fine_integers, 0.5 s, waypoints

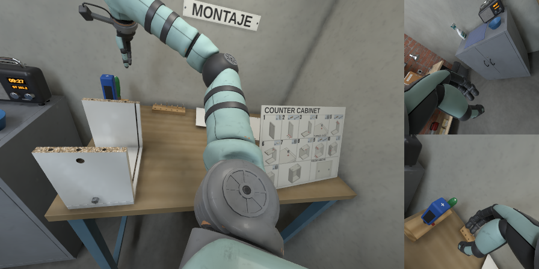R 525 -528 296, -2 0 -100, 60 -80 -1, 26, tips 12 20 104, 20 59 105, 5 58 105. L 395 329 306, 0 0 -100, -97 26 0, 18, tips 13 -24 104, 20 -54 105, 5 -54 105. Base. Head -70 33. Camera 115 -83 454, 19 -79 -59, -92 -35 17
52460,-52827,29621,-29758,-9988,298,2574,1240,2026,10412,2002,5891,10490,504,5828,10532,39547,32878,30556,-19081,24921,-25,1755,1271,-2409,10433,1999,-5399,10504,546,-5449,10528,0,0,0,-12163,5731

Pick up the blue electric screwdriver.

52995,-52942,29277,-29732,-9978,374,2585,1266,1998,10458,2000,5896,10488,501,5833,10529,40084,32751,30373,-19105,24957,36,1749,1254,-2405,10436,2005,-5416,10509,542,-5433,10552,0,0,0,-12159,5731
